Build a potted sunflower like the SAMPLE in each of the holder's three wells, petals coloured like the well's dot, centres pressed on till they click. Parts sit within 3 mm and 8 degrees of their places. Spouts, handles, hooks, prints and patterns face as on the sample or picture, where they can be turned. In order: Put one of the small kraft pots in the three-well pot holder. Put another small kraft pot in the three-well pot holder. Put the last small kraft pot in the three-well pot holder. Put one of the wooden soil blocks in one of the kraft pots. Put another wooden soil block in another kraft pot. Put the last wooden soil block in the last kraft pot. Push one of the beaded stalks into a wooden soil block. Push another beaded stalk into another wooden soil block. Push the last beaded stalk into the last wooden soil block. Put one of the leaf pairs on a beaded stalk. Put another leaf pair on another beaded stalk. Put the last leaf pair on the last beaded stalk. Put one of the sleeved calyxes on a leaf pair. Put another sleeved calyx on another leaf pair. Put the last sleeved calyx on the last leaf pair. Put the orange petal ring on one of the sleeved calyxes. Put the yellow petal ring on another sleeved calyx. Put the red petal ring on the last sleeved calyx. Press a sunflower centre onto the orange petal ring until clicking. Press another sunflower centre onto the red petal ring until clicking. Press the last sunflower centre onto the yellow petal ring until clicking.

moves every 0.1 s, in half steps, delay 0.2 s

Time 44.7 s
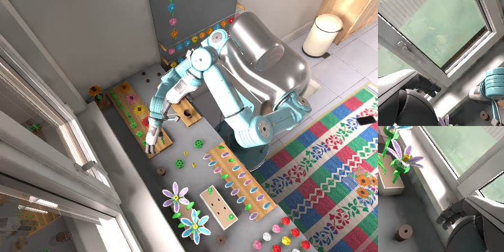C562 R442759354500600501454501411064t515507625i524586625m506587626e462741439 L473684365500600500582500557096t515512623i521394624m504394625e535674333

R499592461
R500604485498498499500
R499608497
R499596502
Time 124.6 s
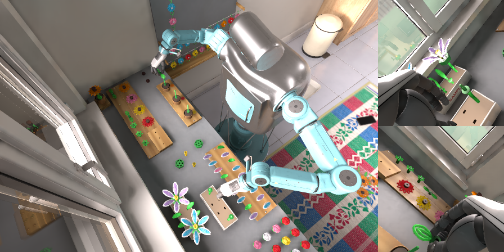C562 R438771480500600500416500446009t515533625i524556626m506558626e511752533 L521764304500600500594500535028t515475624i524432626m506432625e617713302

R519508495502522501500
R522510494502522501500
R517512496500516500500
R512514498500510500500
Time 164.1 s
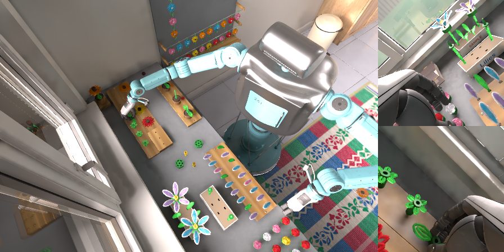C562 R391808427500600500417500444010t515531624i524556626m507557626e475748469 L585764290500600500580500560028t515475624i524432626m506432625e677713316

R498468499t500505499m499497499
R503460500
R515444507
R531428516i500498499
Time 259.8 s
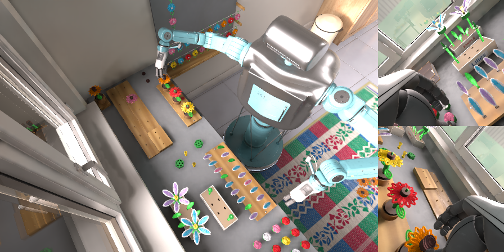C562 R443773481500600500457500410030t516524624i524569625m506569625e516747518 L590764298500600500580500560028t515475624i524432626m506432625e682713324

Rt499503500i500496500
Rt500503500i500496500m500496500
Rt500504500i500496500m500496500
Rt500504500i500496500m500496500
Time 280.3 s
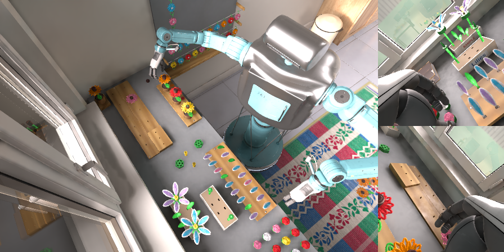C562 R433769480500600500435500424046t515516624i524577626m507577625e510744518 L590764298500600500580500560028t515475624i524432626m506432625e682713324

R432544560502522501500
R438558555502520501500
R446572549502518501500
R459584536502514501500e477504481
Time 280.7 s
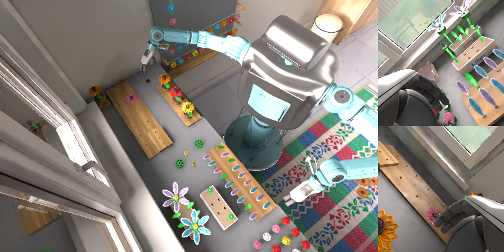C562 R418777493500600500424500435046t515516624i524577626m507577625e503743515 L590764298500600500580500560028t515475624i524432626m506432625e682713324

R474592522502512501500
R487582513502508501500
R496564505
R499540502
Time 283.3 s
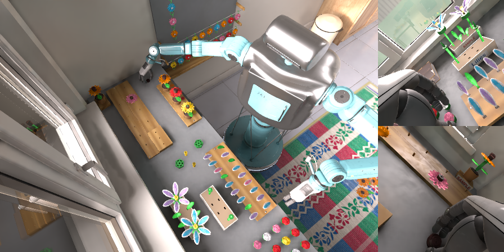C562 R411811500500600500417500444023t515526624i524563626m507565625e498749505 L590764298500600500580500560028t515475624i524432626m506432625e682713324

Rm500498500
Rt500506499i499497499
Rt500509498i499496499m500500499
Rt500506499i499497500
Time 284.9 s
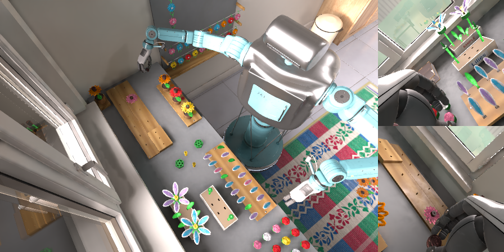C562 R419773490499600501438500422020t515527624i524560625m507563625e501740514 L590764298500600500580500560028t515475624i524432626m506432625e682713324

R572482414498464499500
R575486414498462499500
R575486414498462499500
R573488412497464497500
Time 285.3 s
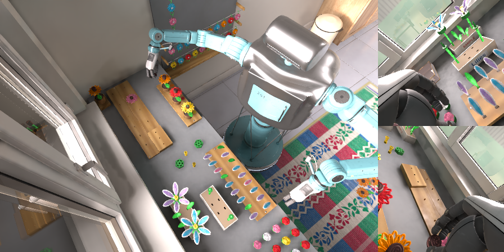C562 R434768472499600501461501408020t515527624i524560625m507563625e505742516 L590764298500600500580500560028t515475624i524432626m506432625e682713324

R573488412497466497500
R574488411498466499500
R574488411498468499500
R573490412498472499500e482490493
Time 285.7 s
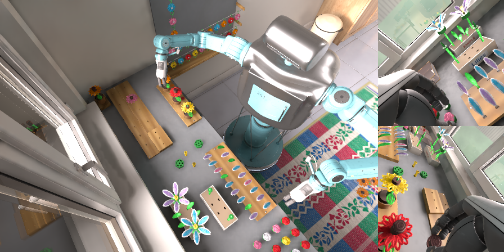C562 R450765454499600501486501401020t515527624i524560625m507563625e505743515 L590764298500600500580500560028t515475624i524432626m506432625e682713324

R573496412498476499500e478484492
R572506414498480499500
R567518420497486497500
R547530443
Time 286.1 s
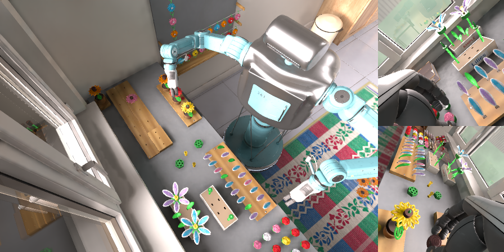C562 R466764436499600501504501400020t515527624i524560625m507563625e500740514 L590764298500600500580500560028t515475624i524432626m506432625e682713324

R527536468498498499500
R510528485
R504514493
hold
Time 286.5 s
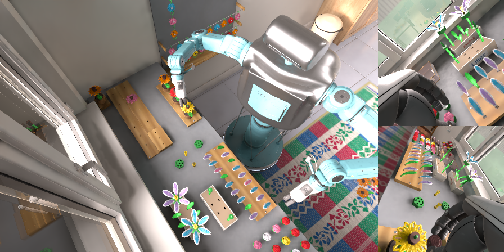C562 R473770428500600501507501400020t515527624i524560625m507563625e499740513 L590764298500600500580500560028t515475624i524432626m506432625e681713324

hold
hold
R511504499
R525506498
R530508499
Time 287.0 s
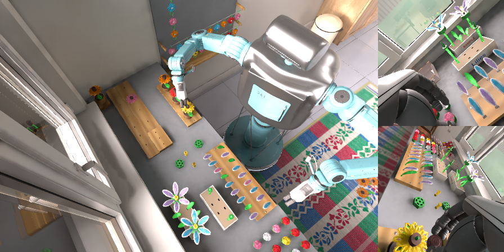C562 R473771427500600500507500400020t515527624i524560625m507563625e499741513 L590764298500600500580500560028t515475624i524432626m506432625e682713324

R523510501
R513512500
R506512499
R503512500
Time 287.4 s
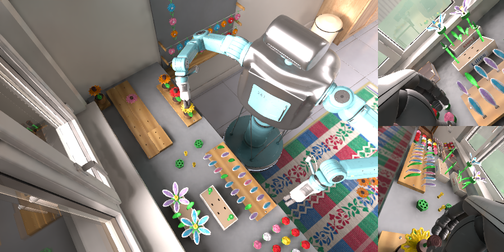C562 R478773427500600500507500400020t515527624i524560625m507563625e502742514 L590764298500600500580500560028t515475624i524432626m506432625e682713324

R502512501
R500512500
R500510500
R500506500
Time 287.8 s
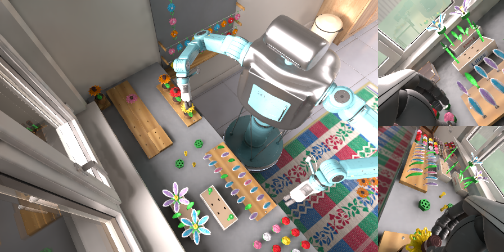C562 R479776427500600500507500400020t515527624i524560625m507563625e503743514 L590764298500600500580500560028t515475624i524432626m506432625e682713324

hold
hold
Rt502506499i500496499
Rt501502500i500499500m500499500
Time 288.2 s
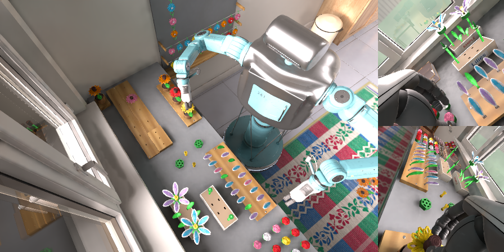C562 R479777427500600500507500400020t515527624i524560625m507563625e503743514 L590764298500600500580500560028t515475624i524432626m506432625e682713324

Rt500499500i500501500m500501500
Rt499499500i499501500m500502500
Rt499498500i500502500m500502500
Rt500498500i500503500m500503500
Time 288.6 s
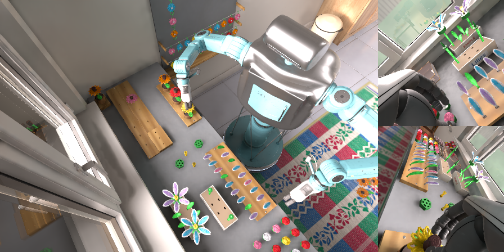C562 R479777427500600500507500400023t515525624i524562625m507564625e503743514 L590764298500600500580500560028t515475624i524432626m506432625e682713324

Rt500495500i500507500m500506500
Rt500497500i500508500
Rt500499500m500504500
hold
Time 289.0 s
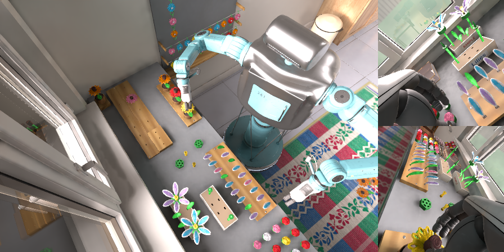C562 R479777427500600500507500400032t515521624i524568625m507570625e503743514 L590764298500600500580500560028t515475624i524432626m506432625e682713324

hold
R500498500
R500494500
R500488500
R500484500
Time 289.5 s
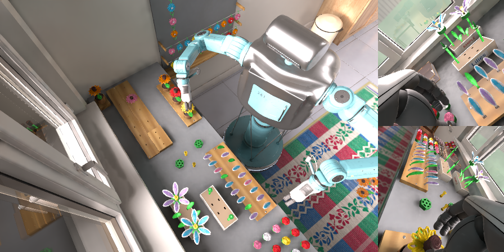C562 R479776427500600500507500400034t515522624i524571625m507571625e503743514 L590764298500600500580500560028t515475624i524432626m506432625e682713324

R496484505
R495488509
R496494507498500499500
hold
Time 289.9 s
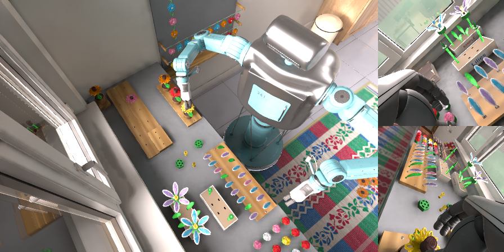C562 R478773428500600500507500400034t515522624i524571625m507571625e503743514 L590764298500600500580500560028t515475624i524432626m506432625e682713324

hold
hold
Rt500506500i500495500m500495500
hold
Rt500506500i500495500m500495500
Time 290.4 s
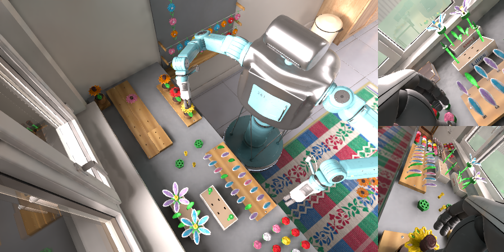C562 R478773428500600500507500400032t515523624i524570625m507570625e503743514 L590764298500600500580500560028t515475624i524432626m506432625e682713324

Rt500505500i500495500m500495500
Rt500504500i500495500m500495500
Rt500504500i500495500m500495500
Rt500504500i500494500m500495500
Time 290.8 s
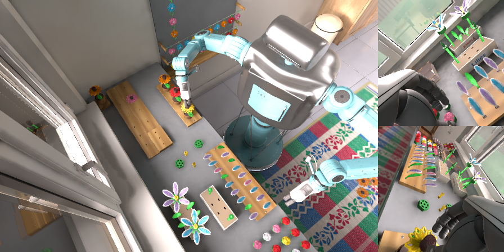C562 R478773428500600500507500400018t515530624i524563626m507563625e503743514 L590764298500600500580500560028t515475624i524432626m506432625e682713324

Rt500504500i500494500m500495500
Rt500505500i500494500m500495500
Rt500505500i500494500m500495500
Rt500505500i500494500m500495500
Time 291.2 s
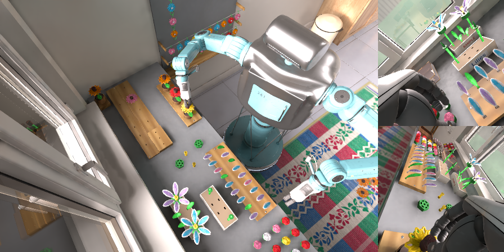C562 R478773428500600500507500400006t515535624i524556626m507557625e503743514 L590764298500600500580500560028t515475624i524432626m506432625e682713324

Rt500505500m500495500
R500502500t500505500
R500510500t500504499i499497499m499498499
R500512500t500506498i499497499m499496499
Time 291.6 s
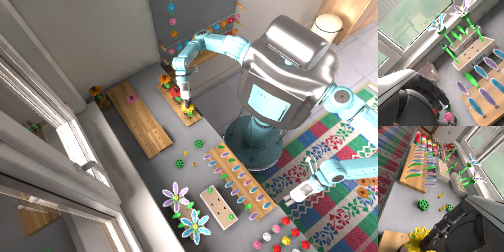C562 R478773428500600500507500400000t515540625i524551626m507551626e503743514 L590764298500600500580500560028t515475624i524432626m506432625e682713324

Rm499497499
Rt501510496i498493497m500495498
Rt502513495i498491497m500494497
hold
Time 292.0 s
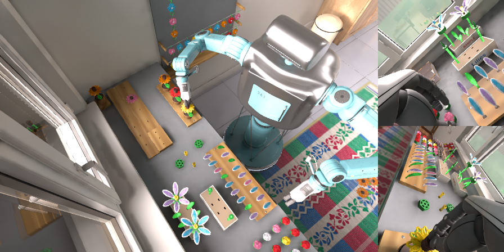C562 R478774428500600499507499400000t515542624i524548625m506549625e504743514 L590764298500600500580500560028t515475624i524432626m506432625e682713324

hold
hold
R500506503
R499508504
R498510506
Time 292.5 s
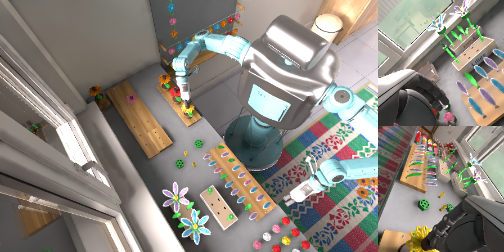C562 R478774428500600499507499400000t515542624i525547625m507549625e504743514 L590764298500600500580500560028t515475624i524432626m506432625e682713324

R498512506
R498516506
R498516509t501513495i497495498
R498514506i497495498
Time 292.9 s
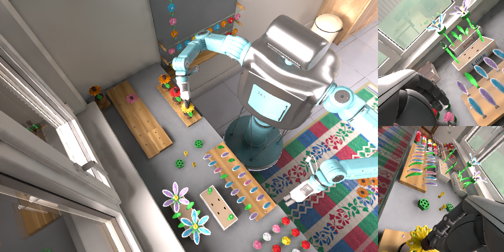C562 R478774429500600499507499400000t515541624i525547625m507548624e505744515 L590764298500600500580500560028t515475624i524432626m506432625e682713324

Rt501508498i498500500m499499500
hold
Rt501509497m499499499
R500514503i500499499m500498499
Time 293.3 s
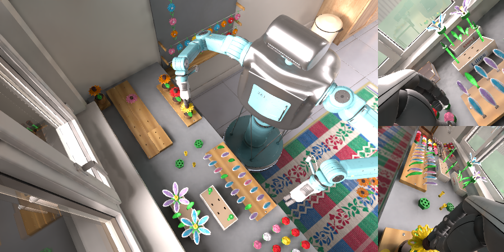C562 R478775430500600499507499400000t514541625i523547625m506548624e505744515 L590764298500600500580500560028t515475624i524432626m506432625e682713324

R500512503t502510497
R500506500t502511496i499498499m500496498
R500500500t502513496i499497499
R500494500
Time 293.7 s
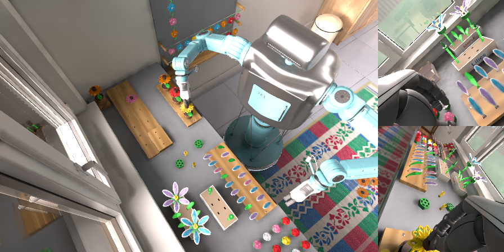C562 R478775430500600499507499400000t514542624i523548624m506549624e505744515 L590764298500600500580500560028t515475624i524432626m506432625e682713324

R500492500t502511496i499496498
Rt501508497i499496498m500496498
hold
R500498500t501510496i498495498
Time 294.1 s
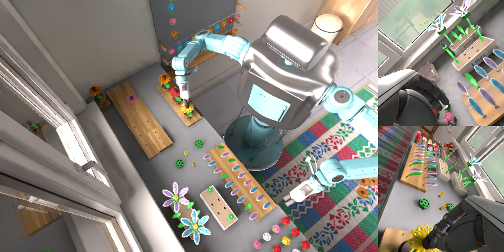C562 R478773430500600500507500400000t515543624i524550625m506549625e504744515 L590764298500600500580500560028t515475624i524432626m506432625e682713324

hold
Rt500504498i499498499m499498499
Rt500501499i500499500m499500500
Rt501502499
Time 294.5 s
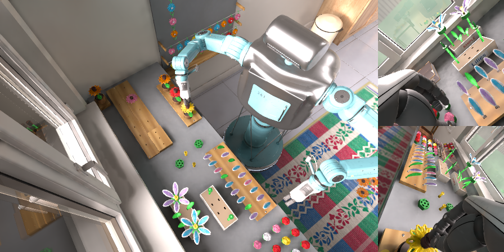C562 R478773430500600500507500400000t515542624i524550625m506550625e504743515 L590764298500600500580500560028t515475624i524432626m506432625e682713324

R497496495t501501499i500501500m500501500
R489484485502500501500t500492500i501509501m500509501
R480480478t500483501i501517501m500513500
R473486470t500482501i500519500m500517500
R473492467i499513499m500514500
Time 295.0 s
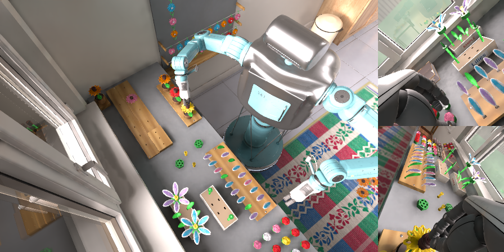C562 R476771428500600500507500400002t515538624i525555626m506555625e500741513 L590764298500600500580500560028t515475624i524432626m506432625e682713324

R477494471
R483496480
R491498489
R497500495
